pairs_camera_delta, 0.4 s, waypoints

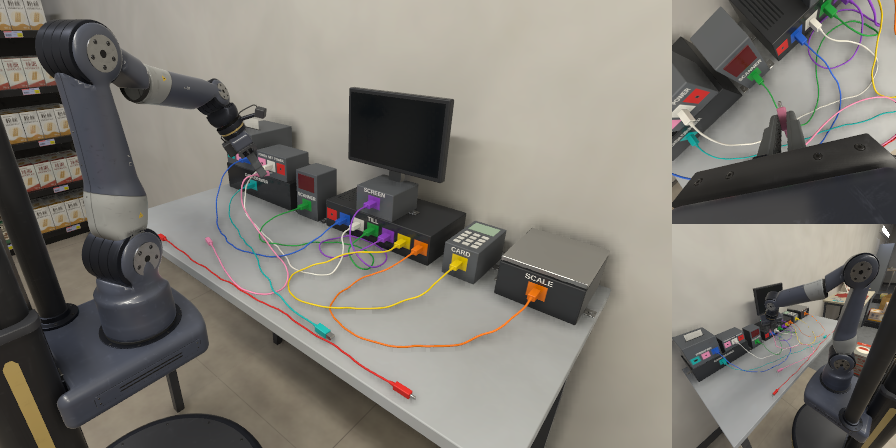R -201 -142 1111, 43 72 54, 37 41 -83, 11. Base. Camera 551, 0 -90 -44

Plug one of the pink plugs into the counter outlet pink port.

position x=-67 y=-67 z=+91 rotation rx=+0.2 ry=-10.4 rz=-4.9 grip=-11 | base forward=+0 left=+0 turn_left=+0.0
